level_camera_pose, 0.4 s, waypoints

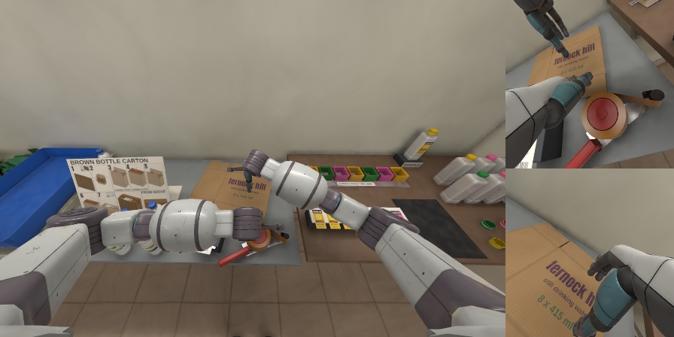R -16 656 557, -4 100 -3, 1 3 100, 95, tips 21 0 153, 33 116 155, 9 116 155. L -5 690 279, 4 97 -25, 16 -25 -96, 35, tips 72 -128 92, 37 -177 120, 6 -189 126. Base. Head 0 46. Camera 1531, 0 72 70, 100 0 0
R496664389496600497501503600095t500500500i500500500m500500500 L499673320504597475516475404035t500500500i500500500m500500500 B500500500 E500500

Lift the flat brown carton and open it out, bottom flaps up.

R478670405500600501523499597096 L499672320504597476516475404035t500500501 E501500
